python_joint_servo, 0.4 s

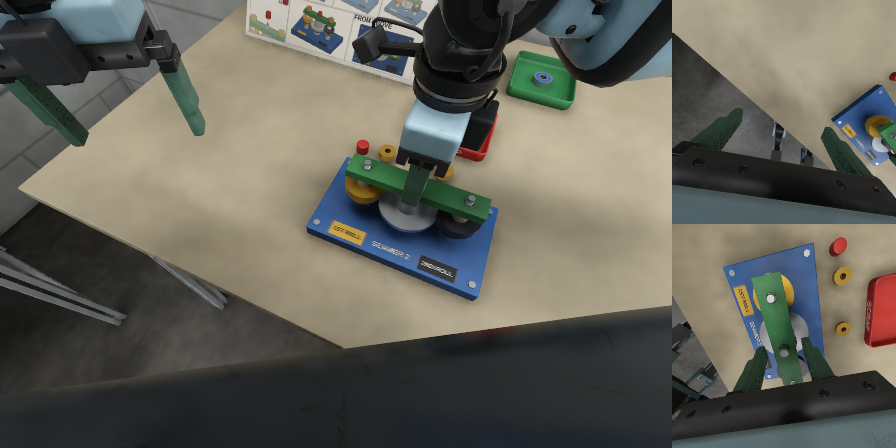R joints 134 38 -91 120 -78 92 23, 421 -137 112, 0 -1 -100, 85 -52 0, 48. L joints 140 39 -88 108 -72 98 -110, 469 165 185, 0 0 -100, 0 -100 0, 110. Torso joints 339. Camera 203 -8 403, 50 -6 -86, -13 -99 0
right.servo_j([2.339, 0.666, -1.590, 2.095, -1.366, 1.599, 0.407])
right.gripper.move(0.048)
left.servo_j([2.443, 0.684, -1.537, 1.877, -1.260, 1.718, -1.920])
left.gripper.move(0.110)
torso.move(0.339)

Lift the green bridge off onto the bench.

right.servo_j([2.325, 0.669, -1.601, 2.102, -1.385, 1.585, 0.409])
left.servo_j([2.442, 0.684, -1.538, 1.878, -1.262, 1.716, -1.920])
torso.move(0.340)
